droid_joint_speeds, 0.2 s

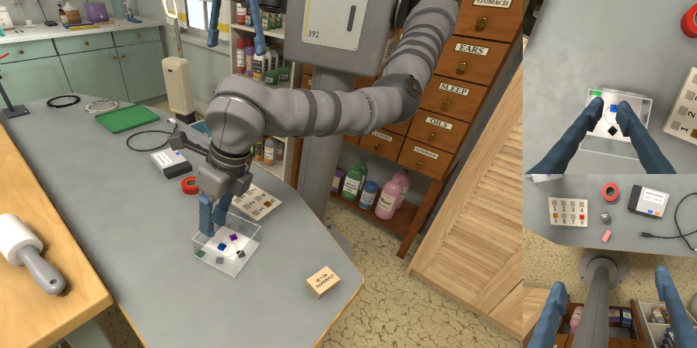R joints 101 36 -75 118 -119 132 -148, 400 -115 332, 0 0 -100, 8 -100 0, 124. L joints 66 7 -50 50 91 -109 -19, 697 55 81, 7 -22 -97, -99 -9 -5, 19. Camera 977 344 495, -67 -44 -60, -56 83 3

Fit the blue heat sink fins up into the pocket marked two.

[0.00, 0.00, 0.00, 0.00, 0.00, 0.00, 0.00, 0.00, -0.02, 0.01, 0.05, -0.02, 0.13, -0.07, -0.02, 0.84]
